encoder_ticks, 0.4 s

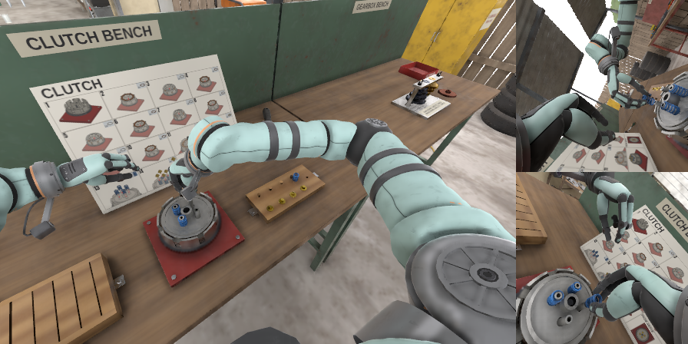R joints 69 52 -59 118 78 -86 78, 478 -76 142, 0 0 -100, 89 46 0, 11, tips 12 28 104, 20 52 105, 5 52 105. L joints 47 31 -23 89 121 -63 -53, 539 22 195, 31 -65 -70, 11 75 -65, 5, tips 13 -27 105, 13 -52 106, 6 -37 62. Torso joints 271. Base. Head -29 41. Camera 118 -41 551, 60 -37 -71, -48 -87 5
2836,2638,1377,3388,2930,1069,2933,11,12,28,104,20,52,105,5,52,105,2585,2402,1787,3064,3429,1328,1449,5,13,-27,105,13,-52,106,6,-37,62,271,0,0,2048,1716,2509

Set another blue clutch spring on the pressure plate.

2805,2653,1396,3407,2900,1110,2926,0,13,38,101,19,46,104,5,47,103,2585,2402,1787,3063,3429,1328,1449,5,13,-28,105,13,-52,106,5,-37,62,271,0,0,2048,1716,2509
